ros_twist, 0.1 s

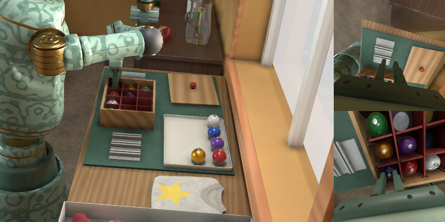R 368 84 835, 0 0 -100, -29 -96 0, 20. L 510 239 958, 0 0 -100, 96 -28 0, 20. Base. Camera -31 -1631 1768, 29 81 -51, 95 -29 9

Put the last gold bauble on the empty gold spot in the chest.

right_twist: {linear: {x: -0.006, y: 0.002, z: 0.064}, angular: {x: 0.00, y: 0.00, z: 0.00}}
right_gripper: {position: 0.020}
left_twist: {linear: {x: 0.000, y: 0.000, z: 0.000}, angular: {x: 0.00, y: 0.00, z: 0.00}}
left_gripper: {position: 0.020}
cmd_vel: {linear: {x: 0.000, y: 0.000}, angular: {z: 0.00}}
